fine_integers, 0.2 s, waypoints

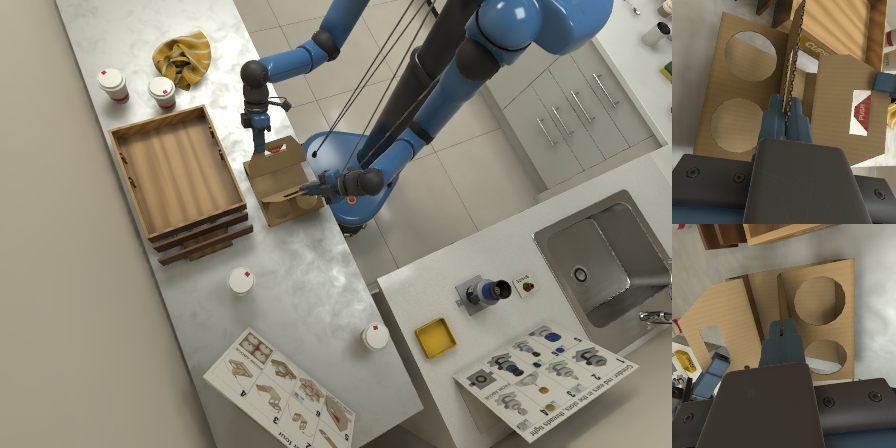R 572 47 1044, 18 53 -83, -5 -84 -55, 1. L 500 224 1030, 63 -44 -64, -4 -84 54, 6. Base. Camera 818 559 2145, -30 -17 -94, -86 46 19
57203,4712,104449,-25577,1274,-2104,102,50037,22359,102984,24302,2067,8820,568,0,0,0

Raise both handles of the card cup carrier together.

57258,7492,103356,-26191,1142,-2043,35,49944,19724,101776,24741,1728,9013,8,-11,-13,0
